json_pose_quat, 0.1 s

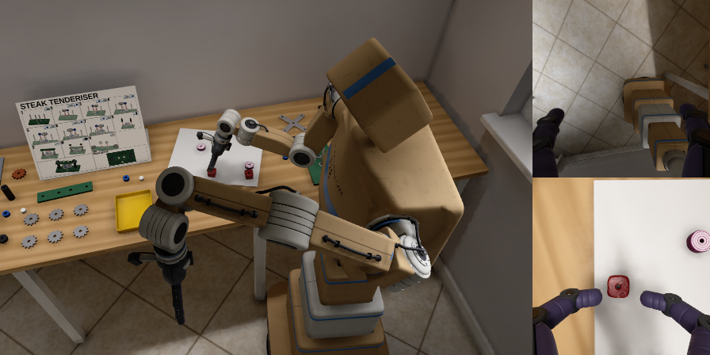R 451 -419 74, 33 -7 -94, -23 -97 0, 38, tips 0 -27 130, 0 27 131. L 483 257 438, 0 0 -100, 0 -100 0, 126, tips 0 75 146, 0 -74 147. Base. Camera 347 701 1336, -6 -63 -77, -100 8 1
{"right": {"position": [0.451, -0.419, 0.074], "rotation": [0.018, 0.979, -0.113, 0.171], "gripper": 0.038, "thumb": [0.000, -0.027, 0.130], "index": [0.000, 0.027, 0.131]}, "left": {"position": [0.483, 0.257, 0.438], "rotation": [0.000, -1.000, 0.000, 0.002], "gripper": 0.126, "thumb": [0.000, 0.075, 0.146], "index": [0.000, -0.074, 0.147]}, "base": [0.000, 0.000, 0.000]}

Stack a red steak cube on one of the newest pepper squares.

{"right": {"position": [0.454, -0.417, 0.067], "rotation": [0.018, 0.979, -0.108, 0.174], "gripper": 0.037, "thumb": [0.000, -0.028, 0.130]}}
